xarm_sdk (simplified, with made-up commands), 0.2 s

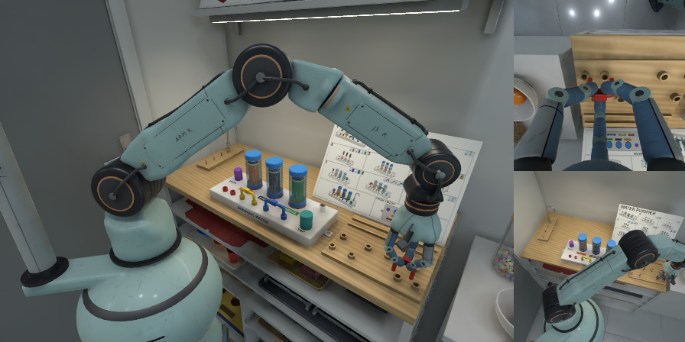R -174 -597 83, 0 -1 -100, 98 20 0, 11, tips 0 -12 146, 11 5 145, -15 10 147. Base. Camera -599 -226 591, 87 -9 -48, -13 -99 -5
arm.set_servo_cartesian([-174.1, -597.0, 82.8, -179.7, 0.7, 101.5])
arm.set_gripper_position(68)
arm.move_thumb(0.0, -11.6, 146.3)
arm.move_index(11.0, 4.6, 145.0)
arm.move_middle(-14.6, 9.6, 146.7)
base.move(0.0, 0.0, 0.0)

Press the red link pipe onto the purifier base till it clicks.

arm.set_servo_cartesian([-144.0, -569.4, 100.6, -179.8, 0.6, 101.6])
arm.set_gripper_position(3)
arm.move_thumb(0.0, -5.1, 143.2)
arm.move_index(5.1, 4.8, 143.1)
arm.move_middle(-4.6, 0.6, 141.7)
base.move(0.2, 0.0, 0.0)
